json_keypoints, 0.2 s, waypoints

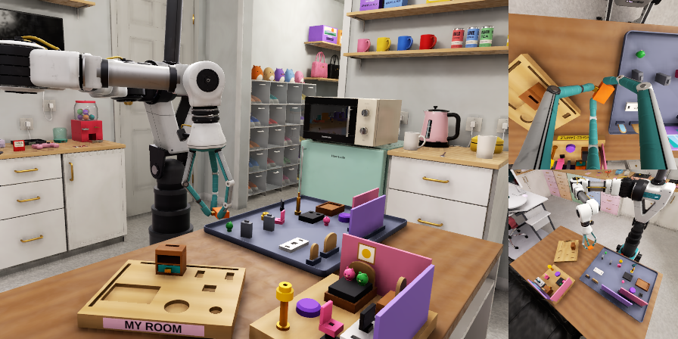R 499 -265 105, 3 6 -100, 45 89 6, 30, tips 0 -4 199, 26 14 200, -26 15 200. Base. Camera 1124 -841 374, -64 74 -20, 75 66 3
{"arm": {"points": [495.9, -271.8, 225.0, 487.7, -287.2, 103.7, 510.2, -243.2, 106.7], "thumb": [0.0, -4.2, 198.9], "index": [25.7, 14.2, 200.2], "middle": [-26.1, 14.8, 199.9]}, "base": [0.0, 0.0, 0.000]}

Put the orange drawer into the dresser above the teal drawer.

{"arm": {"points": [517.5, -316.3, 225.6, 514.7, -326.3, 104.7, 523.0, -291.8, 106.9], "thumb": [0.0, -3.7, 198.5], "index": [19.6, 12.0, 199.1], "middle": [-20.0, 13.1, 198.9]}, "base": [0.1, 0.4, 0.000]}
